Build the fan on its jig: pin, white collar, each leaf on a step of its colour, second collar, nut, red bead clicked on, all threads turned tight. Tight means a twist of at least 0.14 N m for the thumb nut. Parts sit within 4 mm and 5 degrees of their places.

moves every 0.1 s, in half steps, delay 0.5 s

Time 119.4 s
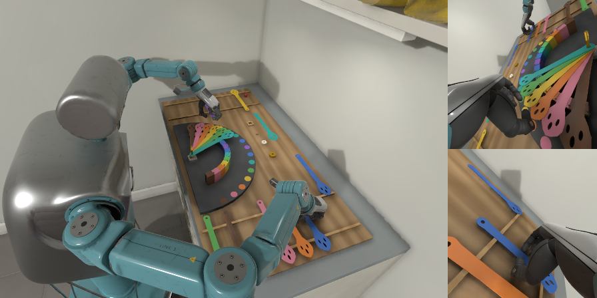C542 R567677361500600500595500532007t518530606i518561608m506543574e503621294 L485660477500600501409500542013t518473606i517433608m506457574e396620508

L489528586500464500500
L489532586500464500500
L490532584500466500500
L491528572500470500500
L492524559500474500500
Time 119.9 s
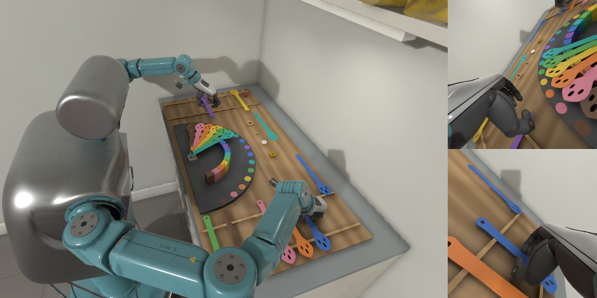C542 R567677361500600500595500532006t518530607i518560608m506543571e503621294 L483661500500600501400500510013t518473606i517433608m506457574e388622508

L496516543502482501500
L498510527502488501500
L499506513
hold
L500500500
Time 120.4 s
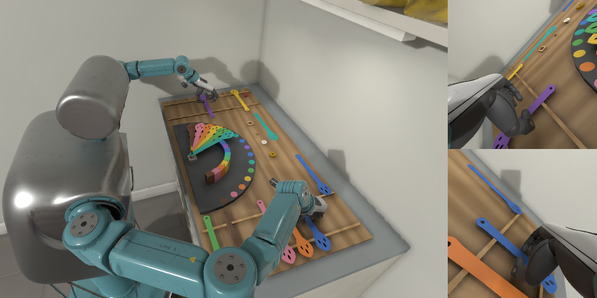C542 R567677361500600500595500532006t518530607i518560608m506543570e503621294 L480669523500600499403500476013t518473606i517433608m506457574e385625508

hold
hold
hold
R500490500
R500476500
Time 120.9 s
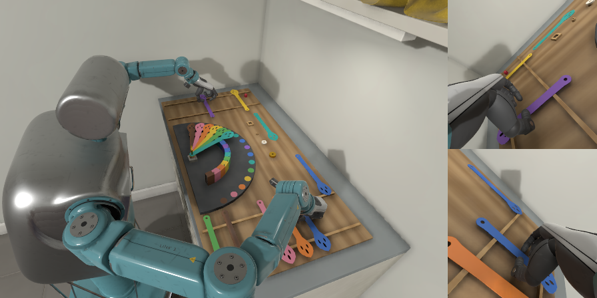C542 R567677361500600500595500532006t518530607i518560608m506543570e503621294 L479671529500600500405500469013t518473606i517433608m506457574e385625508

R497452503500498500500
R489438511500492500500
R474440528500482500500
R456450545500470500500
R448458555500464500500e499476508
R445464558500464500500
R445466558500464500500
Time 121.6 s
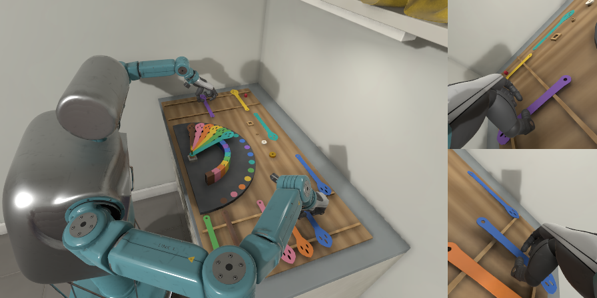C542 R566668362500600500594500534006t518530607i518560608m506543570e502617293 L479671529500600500405500469013t518473606i517433608m506457574e385625508

R446470556499464502500
R446474556499462502500
R445478558502462501500
R445486558502464501500
R446492556500464500500e506496528
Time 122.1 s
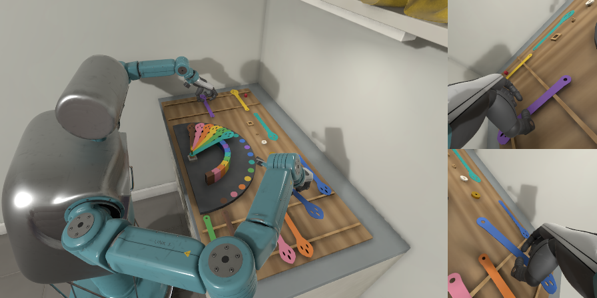C542 R553657376501600500579500561006t518530607i518560608m506543570e502612295 L479671529500600500405500469013t518473606i517433608m506457574e385625508

R446498556500464500500e506496533
R446500556500464500500e508502535
R445502558500464500500e508506540
R445502558501462503500e508506546
R446500556501462503500
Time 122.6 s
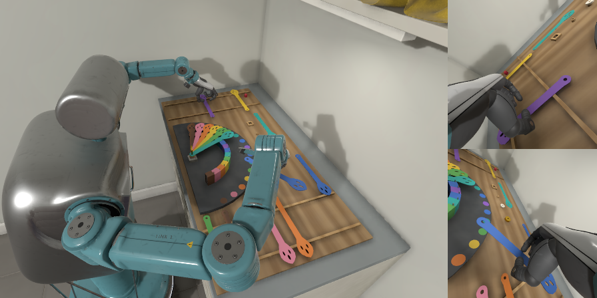C542 R540652390500600500557500582006t518530607i518560608m506543570e503611300 L479671529500600500405500469013t518473606i517433608m506457574e385625508

R446500556500464500500
R446502556500464500500
R445502558502464501500
R447500557502464501500
R446500556500464500500
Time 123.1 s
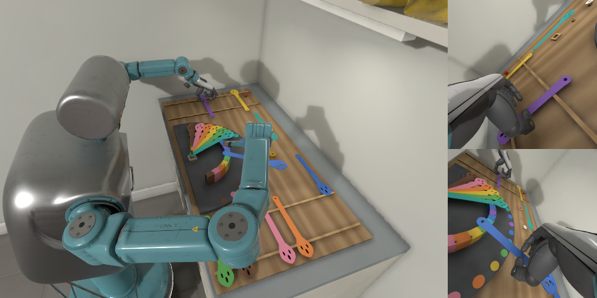C542 R525652405500600500526500597006t518530607i518560608m506543570e505612311 L479671529500600500405500469013t518473606i517433608m506457574e385625508

R445500558500462500500e491504565
R445500558500464500500e487500566
R446502554500466500500
R450502551502466501500
R459502544500472500500
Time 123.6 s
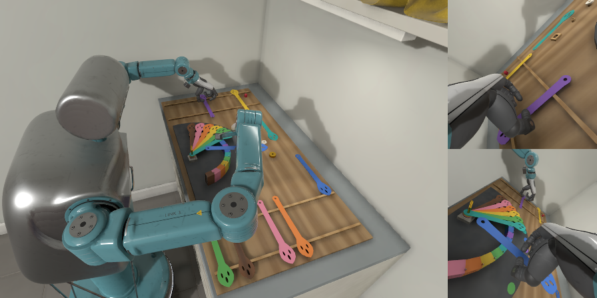C542 R509653422500600500489500599006t518530607i518560608m506543570e506615328 L479671529500600500405500469013t518473606i517433608m506457574e385625508

R467500534500478500500
R476500523500484500500
R486500514500490500500
R494500509
hold
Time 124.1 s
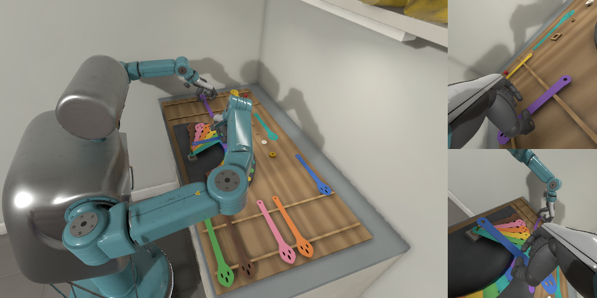C542 R497653435500600500461500592006t518530607i518560608m506543570e502617342 L479671529500600500405500469013t518473606i517433608m506457574e385625508

R500500500
hold
hold
hold
hold
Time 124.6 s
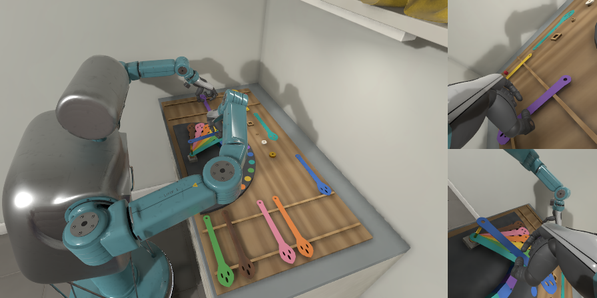C542 R492653440500600500451500587006t518530607i518560608m506543570e499617351 L479671529500600500405500469013t518473606i517433608m506457574e385625508

R500504500
R499510502500498500500
R499516502
R499518502501498498500
R499514502
R499510502
R500508500
R500508500
R500508500
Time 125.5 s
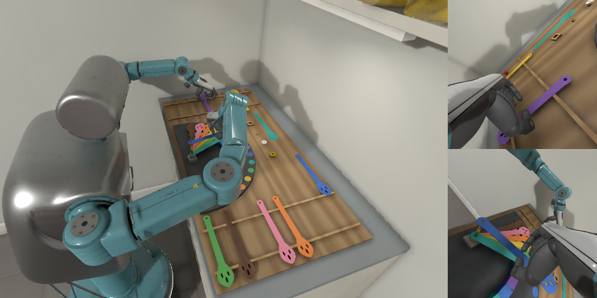C542 R492655440500600500451500587006t518530607i518560608m506543570e499619351 L479671529500600500405500469013t518473606i517433608m506457574e385625508

R500510500
hold
hold
R500500500
hold
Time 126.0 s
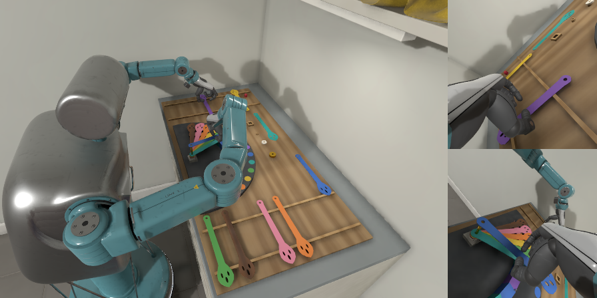C542 R492658440501600500450500587006t518530607i518560608m506543570e499621351 L479671529500600500405500469013t518473606i517433608m506457574e385625508

hold
R500506500
R500514500
R500526500
R500532500e501512496
R500530500e502510501
R500524500e501510498
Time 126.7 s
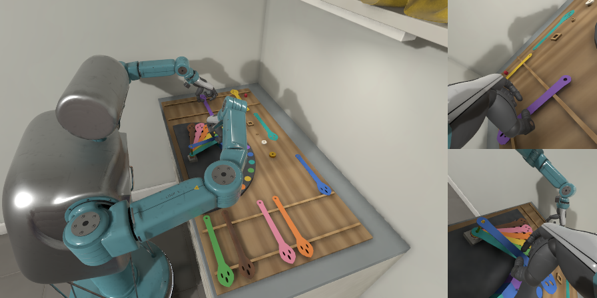C542 R492659440501600500450500587006t518530607i518560608m506543570e500621351 L479671529500600500405500469013t518473606i517433608m506457574e385625508

R500520500e501510498
R500512500
R500506500
hold
Ri500499500
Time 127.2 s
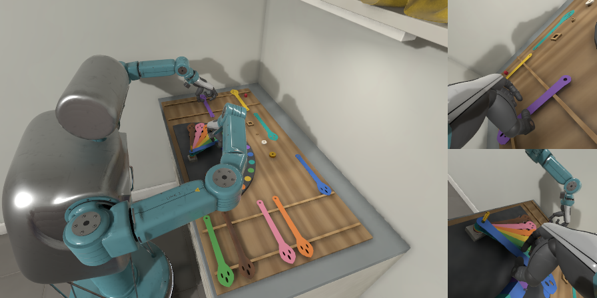C542 R492666440501600500450500587006t518530607i518560608m506543570e500624350 L479671529500600500405500469013t518473606i517433608m506457574e385625508

Rt500499500i500501500
Rt500498500i500502500
Rt500497501i500503500
Rt499496500i499506500m500500501
Rt499498500m500500502
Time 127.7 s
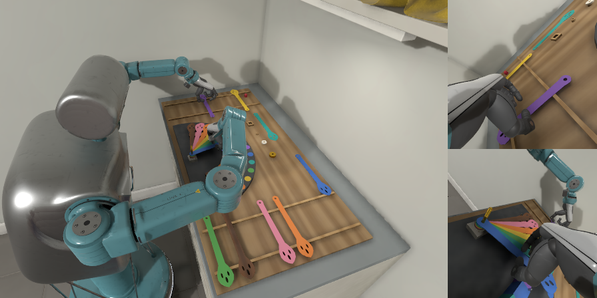C542 R492668440501600500450500587006t518530607i518560608m506543570e500625350 L479671529500600500405500469013t518473606i517433608m506457574e385625508

Rt500500499
Rm500500502
hold
hold
R500488500 L500508500
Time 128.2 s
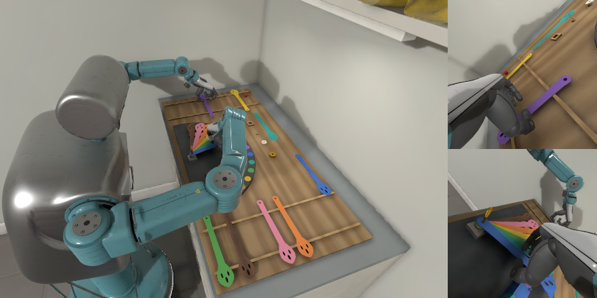C542 R492668440501600500450500587012t517527607i518565608m506543571e500625350 L479671529500600500405500469013t518473606i517433608m506457574e385625508

R501474498 L500516500
R509460484500506500500 L500524500
R520454465500514500500m500500501 L500526500
R534466441500524500500 L500522500
R546482422499534502500e528480403 L500516500t500497500i500503500
R553492411499538502500e523480393 Lt500495500i501505500
R553494409500538500500
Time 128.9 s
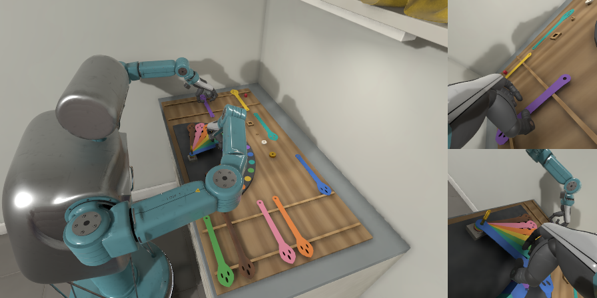C542 R492665440501600500451500587013t517527606i517567608m506543573e501623349 L479673529500600500405500469013t518473606i517433608m506457574e385625508

R553492409500538500500 Li501505500
R553492409499538502500 Li500505500
R554492412499538502500e493486409 Lt500502500i499500500
R554492412498538499500 Li500500499m500499499
R553492409498538499500 Lt500501499m500499498
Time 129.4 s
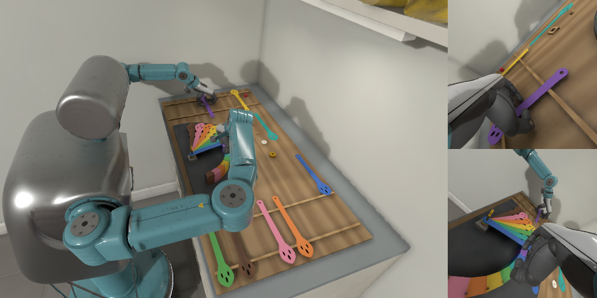C542 R503658421501600500476500597013t517527606i517567608m506543574e506618325 L479678529500600500405500469008t518470606i518436608m506457574e385626508

R553492409500538500500 Lt500499499i500503499
R553494409500538500500 Lm500500498
R553494411499538502500e473496431 Lt500498501i500501501m500500502
R553492411497538501500e471494437 Lt500499500i500501500m500500502
R553492411498538499500e471496443 Lm500500501
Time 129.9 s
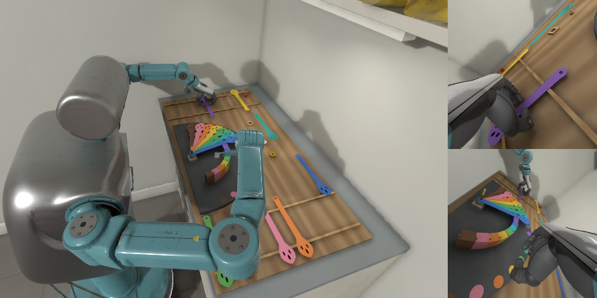C542 R517656397501600500511500599013t517527606i517567608m506543574e504615300 L479677529500600500405500469008t518470606i518439608m506457573e385626508

R553492411498538499500e469496447 Lt500498499i500502499m500500498
R553492411500540500500
R554492412500540500500
R555494410500538500500
R555494410498538499500
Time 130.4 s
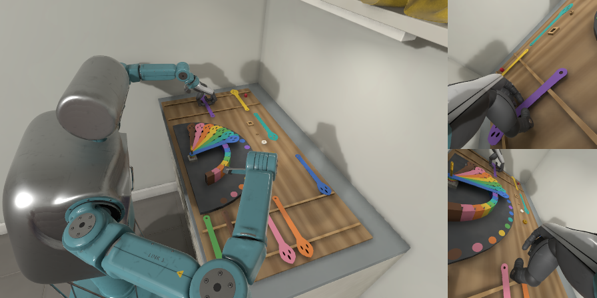C542 R531654373500600500545500589013t517527606i517567608m506543574e497615282 L479677529500600500405500469007t517469607i518439608m506456573e385626508

R553494409498538499500
R553492411500538500500
R552492413500538500500e485496483
R546492422498534499500e486496486
R539494434498528499500e492494493
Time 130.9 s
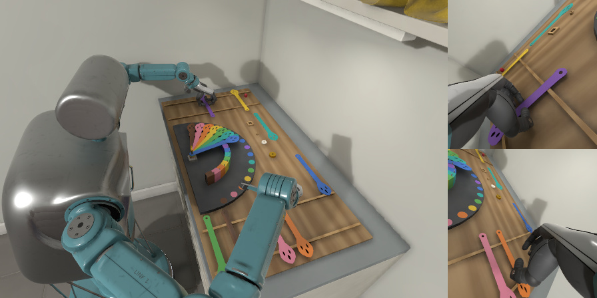C542 R546652349500600500574500567013t517527606i517567608m506543574e489616271 L479677529500600500405500469007t517469607i518439608m506456571e385626508

R527496453498520499500e497500497
R518498471500514500500e497502497
R510500487
hold
hold
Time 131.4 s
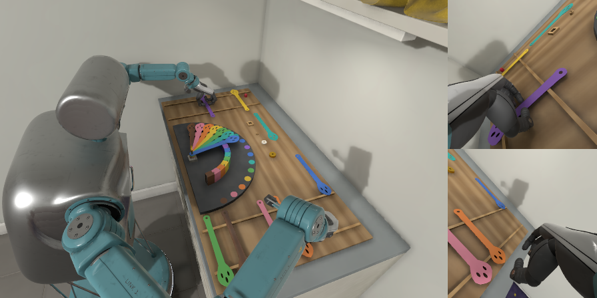C542 R558650328500600500591500542013t517527606i517567608m506543574e486616267 L479677529500600500405500469006t517469607i518439608m506456571e385626508

hold
L500490500
L500474500
L502450494501502498500
L503434482500508500500
